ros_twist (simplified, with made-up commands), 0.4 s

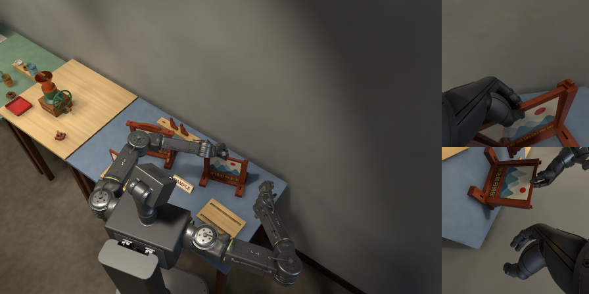R 480 -390 1031, 56 -52 -65, 68 73 0, 31, tips 12 17 104, 20 61 105, 5 61 105, -8 34 56, -18 32 50. L 592 -124 1019, 2 -41 -91, -99 -11 2, 3, tips 13 -28 104, 20 -43 105, 5 -44 105, -8 -36 47, -18 -35 43. Base. Camera -416 -392 2523, 57 17 -81, 33 -94 4

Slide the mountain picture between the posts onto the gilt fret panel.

right_twist: {linear: {x: 0.000, y: 0.000, z: 0.000}, angular: {x: 0.00, y: 0.00, z: 0.00}}
right_gripper: {position: 0.031}
right_thumb: {thumb_x: 0.000, thumb_y: 0.000, thumb_z: 0.000}
right_index: {index_x: 0.000, index_y: 0.000, index_z: 0.000}
right_middle: {middle_x: 0.000, middle_y: 0.000, middle_z: 0.000}
right_ring: {ring_x: 0.000, ring_y: 0.000, ring_z: 0.000}
right_little: {little_x: 0.000, little_y: 0.000, little_z: 0.000}
left_twist: {linear: {x: -0.002, y: 0.002, z: -0.003}, angular: {x: 0.00, y: 0.00, z: 0.00}}
left_gripper: {position: 0.000}
left_thumb: {thumb_x: 0.000, thumb_y: 0.000, thumb_z: 0.000}
left_index: {index_x: 0.000, index_y: 0.000, index_z: 0.000}
left_middle: {middle_x: 0.000, middle_y: 0.000, middle_z: 0.000}
left_ring: {ring_x: 0.000, ring_y: 0.000, ring_z: 0.000}
left_little: {little_x: 0.000, little_y: 0.000, little_z: 0.000}
cmd_vel: {linear: {x: 0.000, y: 0.000}, angular: {z: 0.000}}
